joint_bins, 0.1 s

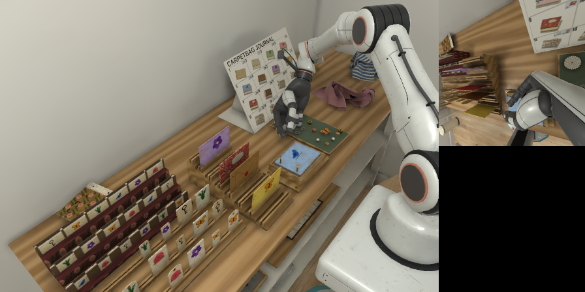R joints 39 57 70 -10 109 -44, 514 -201 939, -57 78 -26, 50 7 -87, 3, tips 21 49 177, 22 84 179, 9 62 105, -14 57 94, -30 55 84. Torso joints 583. Base. Camera 62 594 1634, 53 -55 -65, -74 -67 -3

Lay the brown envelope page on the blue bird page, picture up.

129 118 147 152 114 115 6 128 128 128 128 128 128 128 128 128 128 128 128 128 128 128 128 128 128 128
